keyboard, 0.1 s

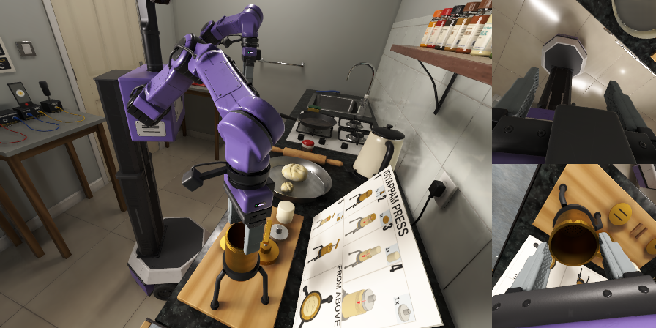R 15 333 297, 0 100 0, -41 0 91, 66. L 16 186 964, 0 100 0, 10 0 -99, 94. Camera 542, 3 52 85, 100 -6 0

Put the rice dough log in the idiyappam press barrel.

-
